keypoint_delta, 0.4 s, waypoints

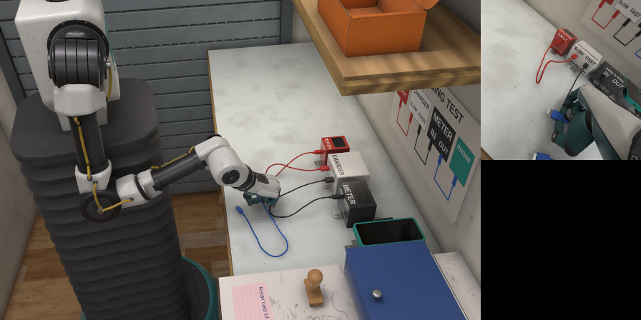R 27 896 911, -4 99 12, 94 -1 34, 4, tips 18 33 107, 18 59 109, 7 45 63, -10 42 56, -22 42 51. Base. Camera 907, -2 63 77, 100 4 0

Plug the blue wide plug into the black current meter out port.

R509455483501500502494501492t502519489i504482488m500500500r500502499l500501499
